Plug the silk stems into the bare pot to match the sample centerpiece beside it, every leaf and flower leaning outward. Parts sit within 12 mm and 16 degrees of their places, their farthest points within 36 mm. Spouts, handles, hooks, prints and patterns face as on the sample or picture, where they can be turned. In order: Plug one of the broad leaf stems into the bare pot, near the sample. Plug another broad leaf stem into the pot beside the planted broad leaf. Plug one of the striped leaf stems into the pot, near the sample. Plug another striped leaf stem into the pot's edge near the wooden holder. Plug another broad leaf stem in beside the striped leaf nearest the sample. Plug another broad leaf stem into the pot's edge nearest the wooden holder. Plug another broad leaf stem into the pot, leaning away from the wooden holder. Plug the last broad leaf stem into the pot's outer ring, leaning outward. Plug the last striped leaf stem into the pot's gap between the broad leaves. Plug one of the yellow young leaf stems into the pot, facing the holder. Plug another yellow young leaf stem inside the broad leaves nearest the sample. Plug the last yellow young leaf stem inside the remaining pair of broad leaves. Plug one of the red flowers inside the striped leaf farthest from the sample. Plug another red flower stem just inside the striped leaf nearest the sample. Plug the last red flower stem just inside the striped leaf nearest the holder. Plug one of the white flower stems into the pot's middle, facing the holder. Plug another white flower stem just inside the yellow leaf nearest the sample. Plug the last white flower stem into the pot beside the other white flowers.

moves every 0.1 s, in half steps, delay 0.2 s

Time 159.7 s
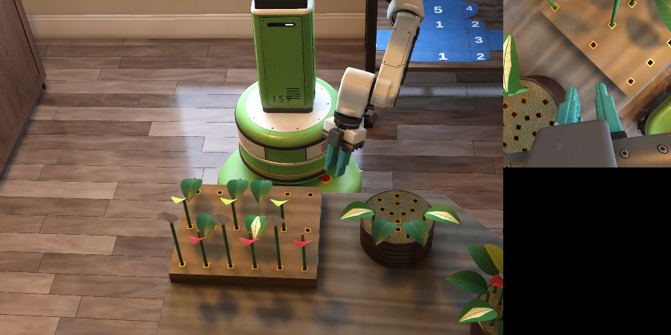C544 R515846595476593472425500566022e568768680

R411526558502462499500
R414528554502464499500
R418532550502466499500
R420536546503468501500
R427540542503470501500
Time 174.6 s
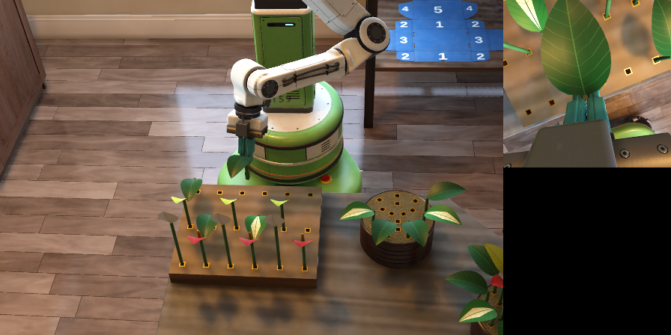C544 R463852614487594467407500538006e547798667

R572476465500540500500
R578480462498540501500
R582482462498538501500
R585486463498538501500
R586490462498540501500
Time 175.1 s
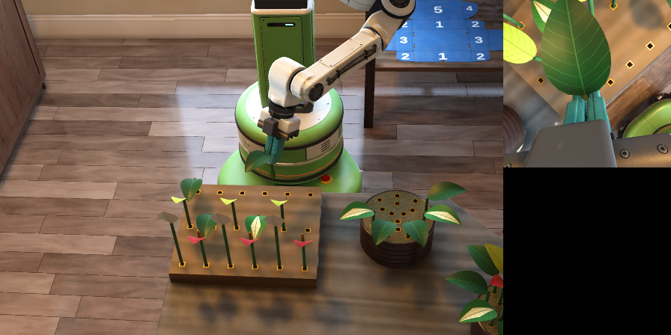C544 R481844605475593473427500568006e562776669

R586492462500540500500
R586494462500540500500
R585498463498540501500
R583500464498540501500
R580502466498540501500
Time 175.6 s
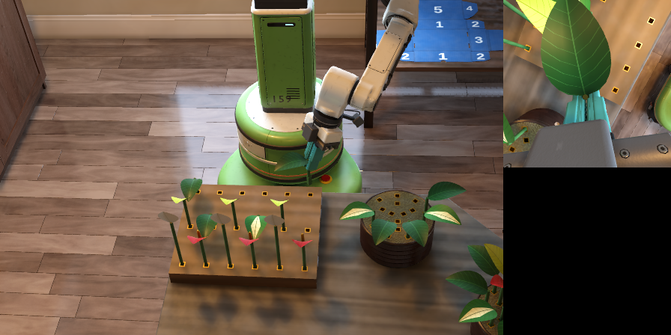C544 R504842595467593484456500590006e567766672

R575504466500540500500
R570508469500540500500
R565510472500540500500
R559512478498540501500e481500455
R551512480498540501500e479494452
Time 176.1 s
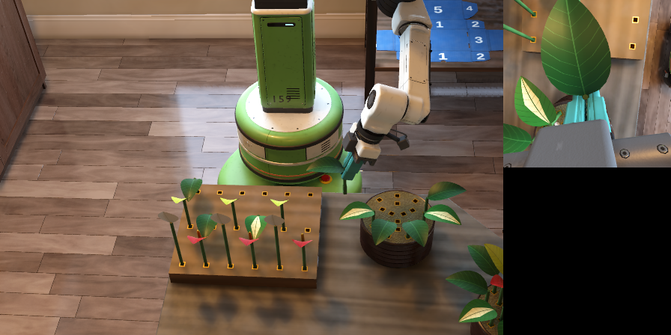C544 R526843585461592497491500600006e564768666

R542514485499540498500
R531516489499536498500
R516520495500522500500
R504522500500508500500
R500514500
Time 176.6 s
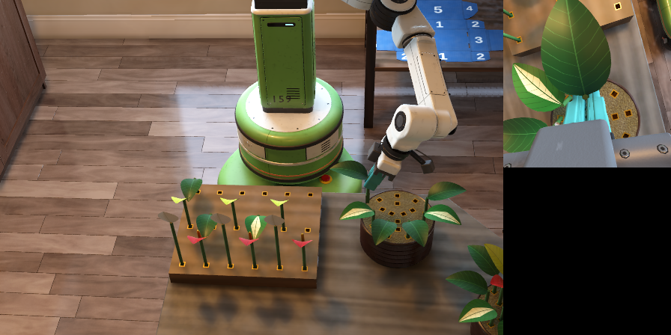C544 R538846580462592510526500596006e558768654

hold
hold
R500514500
R500528500
R498528501
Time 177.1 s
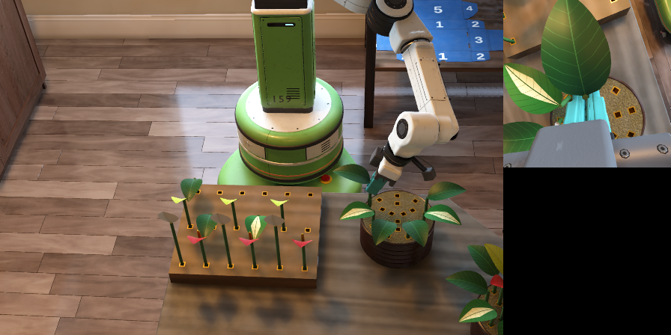C544 R539849580462592512530500595006e557769652

R501520502
R501524502
R500530500502502499500
R498532501502506499500
R498534501499510498500
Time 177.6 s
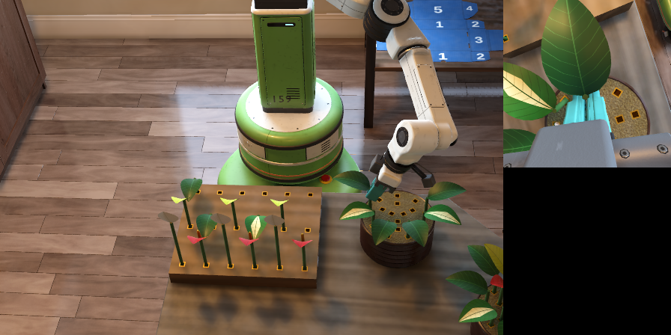C544 R539855580462592511530500595006e554773651

R498530501499516498500
R498524501499520498500
R497518502500520500500
R496514500500518500500
R497514502499512498500
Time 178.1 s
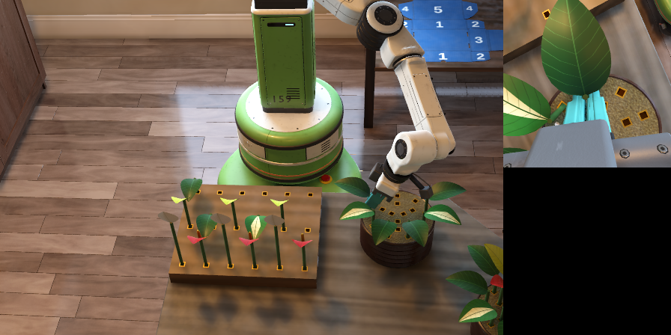C544 R539862580464592516540500592006e550776647

R497514502
hold
hold
R498506501499486498500e511498512
R498502501499472498510
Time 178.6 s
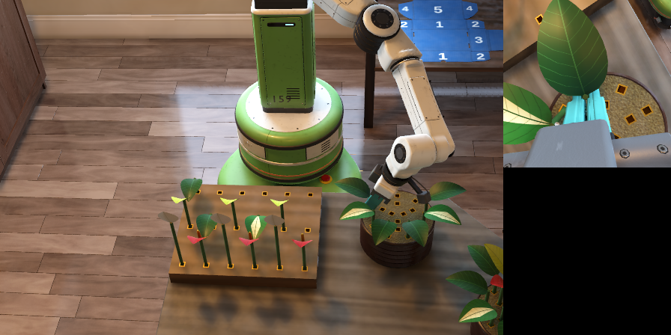C544 R539862580465592519547500588007e548776644

R499500503500478500509
R500500500
R498500501500498500500
hold
hold
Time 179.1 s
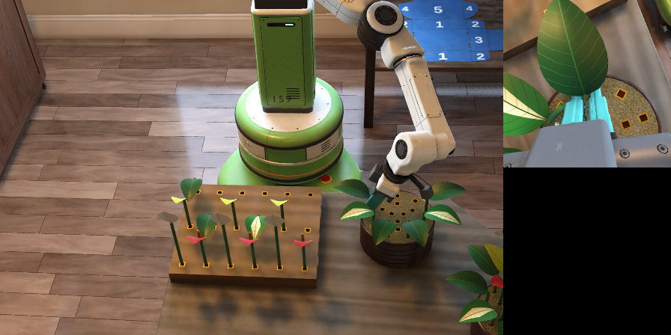C544 R539863580463592514535500594014e551776647

R502498499
R503490498500494500500
R508480498500490500500
R512470497500492500500
R514462496
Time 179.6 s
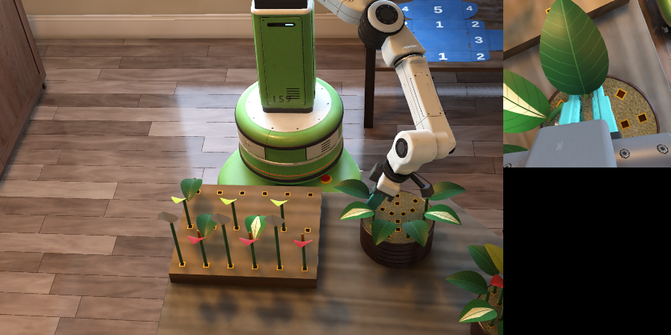C544 R539861580462592513532500595016e551776648

R516456495
R516450495499500498506
R501454502498506497500e519466510
R480462514499512494500
R457472525498518492500
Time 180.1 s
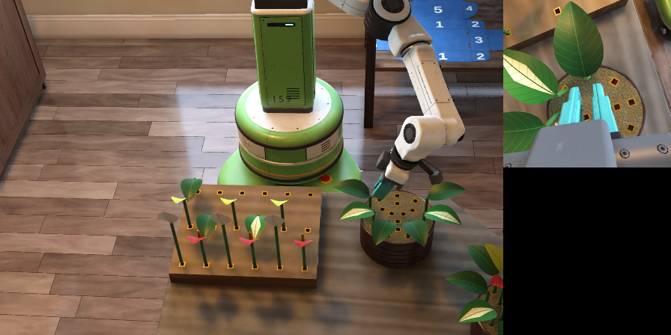C544 R543851579463592512530500595016e555771650

R442478531496522489500
R429484536495526487500
R418488542492530486500e516472512
R409494546490532487500e511470503
R405496548490532487500e503476494
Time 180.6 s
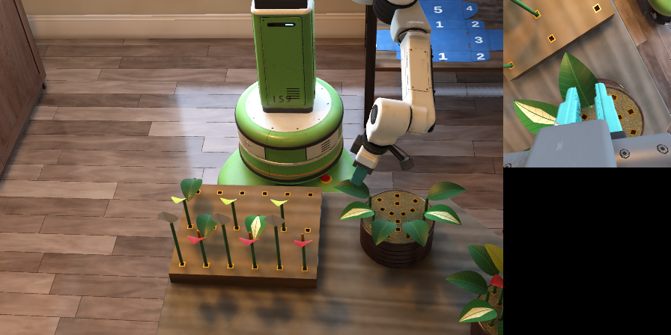C544 R529844587475596514549500587022e561764655

R403500544490532487500
R403504544488534486500
R400506544488534486500
R400508544487534489500
R402510543487534489500e468498449
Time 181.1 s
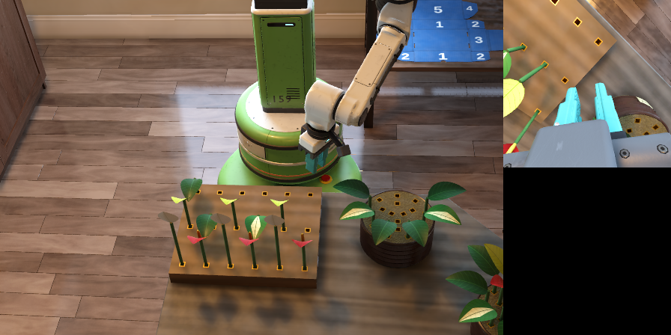C544 R503844599492599508573500568022e561758653

R402512543485534490500e457504442
R398514540483532491500e447510436
R398518540484532493500
R400518539484534493500
R400520539483534494500
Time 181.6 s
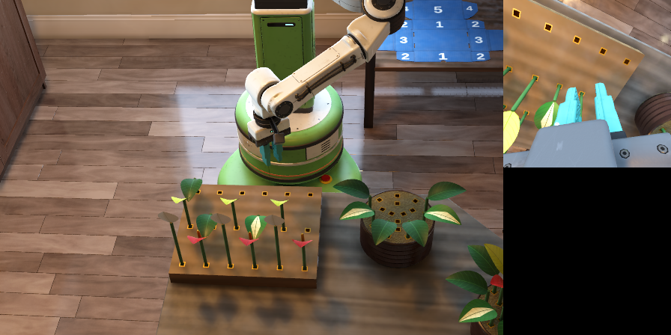C544 R477847610502600495590500543022e551759639

R399522537484534496500
R398526536484532496500
R399528533483532498500
R402532531484530500500
R410536529484528500500
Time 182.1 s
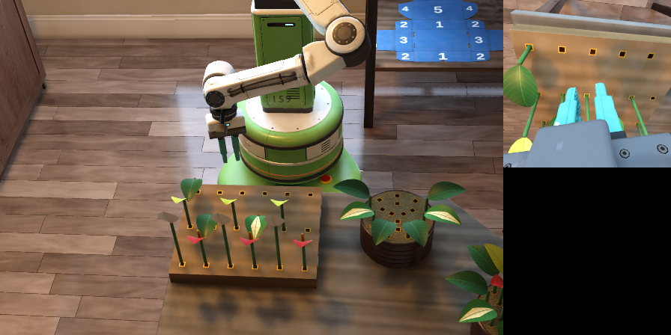C544 R450854620503598479599500513022e528768622

R419538524486524499500
R432540514489520502500
R447544505492514502500
R471548494496508500500
R490548487
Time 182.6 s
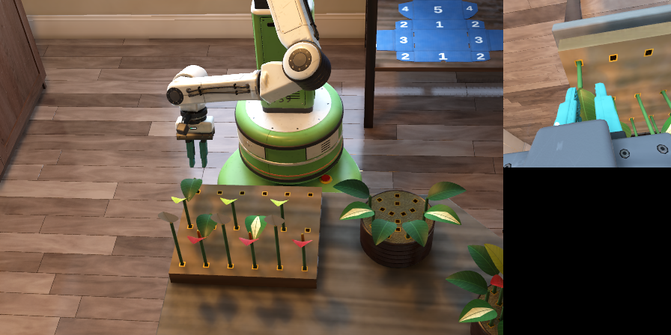C544 R428864626497594467600500490022e504778616

R498542485
R499534487
R499524491
R500516493
R499508498
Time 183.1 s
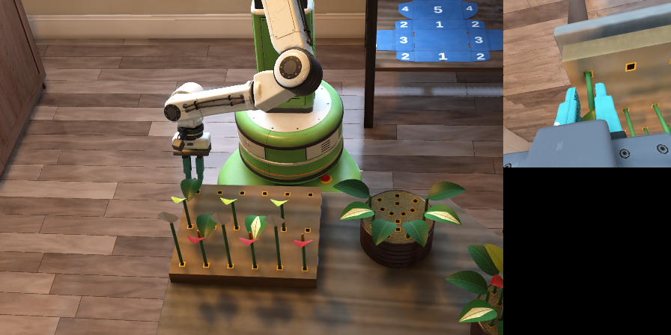C544 R426875622496594466599500488022e499784617

R499502498
R500500500
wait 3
R503500501
R505500501500500500478
R504500502
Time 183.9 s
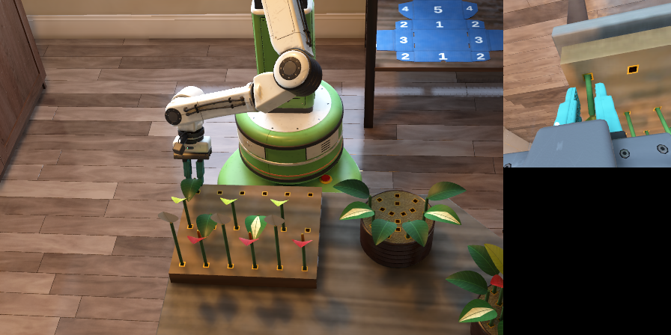C544 R426877622496594466599500488022e499785618

hold
hold
hold
hold
R500498500
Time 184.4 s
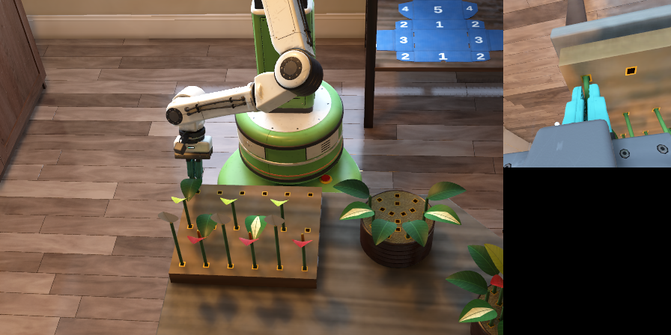C544 R426877622496594466599500488007e499785618

R500488500
R500476500
R502462499
R502450499
R500440500
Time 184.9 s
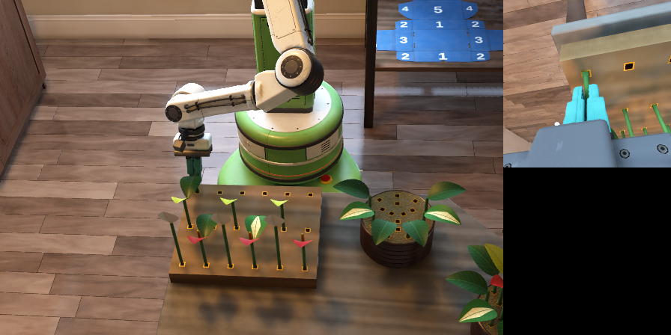C544 R426874622496594466599500488006e500783617

R501434497500498500500
R511438496500486500500
R526442492498472501500
R538450490498464501500
R547454489499462498500
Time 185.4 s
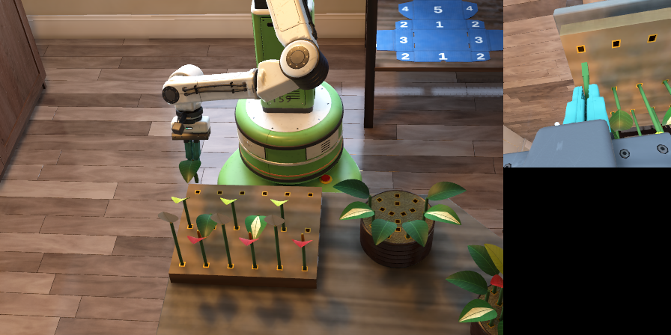C544 R428858621498594466600500495006e502776614

R557460486499460498500
R564464484500460500500
R572468481500462500500
R580474482499462498500
R586476481499462498500
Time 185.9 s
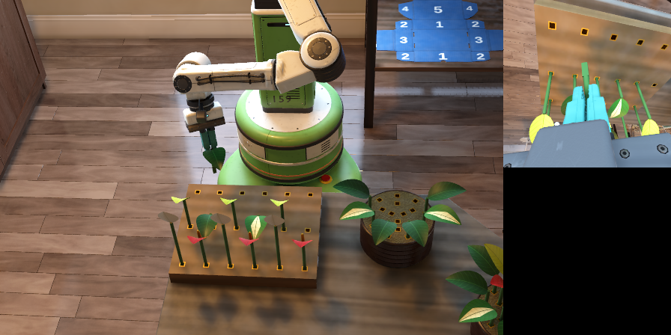C544 R443847618510594466595501530006e514773617

R589478479499462498500
R593482477500462500500
R595486477500460500500e575490549
R600488477499460498500
R600488477499462498500
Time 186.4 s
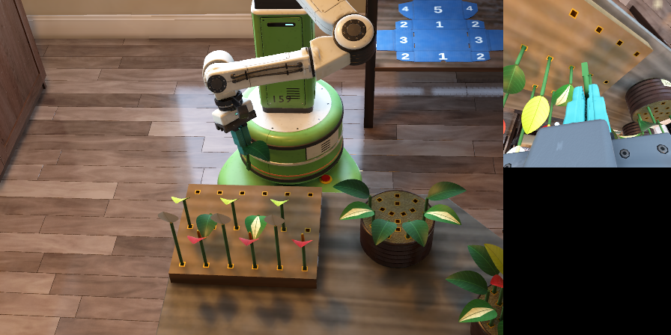C544 R466841612522593472579500562006e533769625

R602490476499462498500
R603494475499462498500
R605496474499462498500
R605496474500462500500
R604498477500462500500
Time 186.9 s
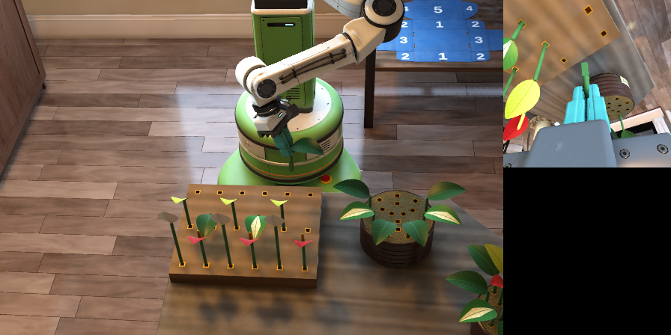C544 R494839605531593481551500586006e550765640

R603498475499462498500
R601500474499462498500
R599502475499462498500
R597504476499460498500
R595504477499460498500
